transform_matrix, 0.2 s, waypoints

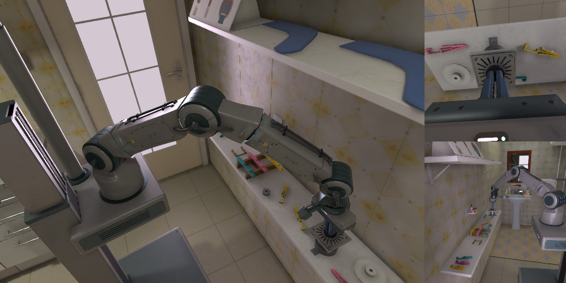R 536 -481 92, 15 -1 -99, 12 99 1, 4. Base. Camera 72 -727 768, 35 73 -59, 86 -50 -10
matrix: -0.982 0.116 0.151 0.536 0.115 0.993 -0.011 -0.481 -0.151 0.007 -0.988 0.092; gripper: 0.004
base: 0.000 0.000 0.000

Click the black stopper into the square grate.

matrix: -0.981 0.116 0.156 0.536 0.114 0.993 -0.016 -0.481 -0.157 0.002 -0.988 0.087; gripper: 0.000
